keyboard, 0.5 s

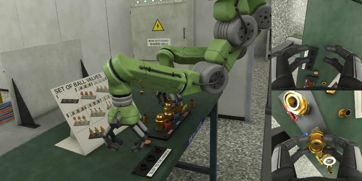R 128 444 1150, 1 100 0, -58 0 81, 29, tips 19 -24 130, 18 21 130, -18 21 130, -18 -23 131. L -57 400 703, 0 100 0, -96 0 26, 37, tips 19 27 130, 18 -26 131, -18 -26 130, -18 26 131. Base. Camera 532, -2 29 96, 100 8 0

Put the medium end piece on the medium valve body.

R> a1 f12 w1 x15
